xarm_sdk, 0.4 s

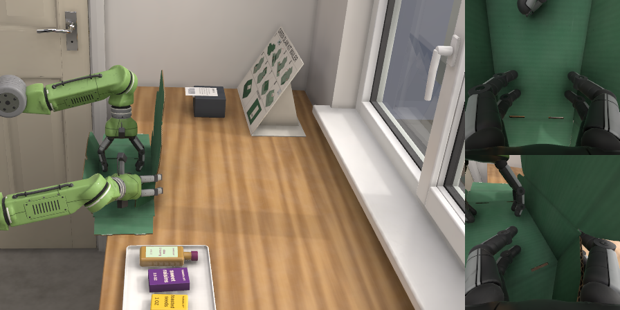R 627 110 39, 40 84 -37, 91 -35 20, 75, tips 19 -48 147, 18 44 146, -18 48 146, -18 -47 147. L 556 237 22, 2 -18 -98, -100 -9 0, 80, tips 18 48 147, 18 -48 147, -18 -46 147, -18 48 147. Base. Camera 730 -1438 954, 8 88 -47, 100 -5 7
right.set_servo_cartesian([627.4, 110.1, 39.3, 150.9, -65.3, 95.8])
right.set_gripper_position(507)
right.move_thumb(18.8, -47.7, 147.0)
right.move_index(18.4, 43.6, 145.5)
right.move_middle(-18.4, 47.7, 146.4)
right.move_ring(-18.4, -47.4, 146.8)
left.set_servo_cartesian([555.8, 236.7, 21.7, -179.8, -10.5, -84.9])
left.set_gripper_position(539)
left.move_thumb(18.4, 48.1, 147.0)
left.move_index(18.4, -47.8, 146.5)
left.move_middle(-18.4, -46.4, 147.1)
left.move_ring(-18.4, 48.1, 146.8)
base.move(0.0, 0.0, 0.0)

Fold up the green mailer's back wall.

right.set_servo_cartesian([627.0, 113.6, 29.3, 151.9, -64.8, 95.1])
right.set_gripper_position(413)
right.move_thumb(18.9, -47.6, 147.0)
right.move_index(18.4, 38.7, 147.0)
right.move_middle(-18.4, 47.9, 146.4)
right.move_ring(-18.4, -48.3, 146.7)
left.set_servo_cartesian([555.0, 236.6, 14.1, -180.8, -11.2, -84.6])
left.set_gripper_position(540)
left.move_thumb(18.4, 48.0, 147.0)
left.move_index(18.4, -48.0, 146.5)
left.move_middle(-18.4, -55.8, 146.8)
left.move_ring(-18.4, 43.7, 147.1)
base.move(0.1, 0.0, 0.0)
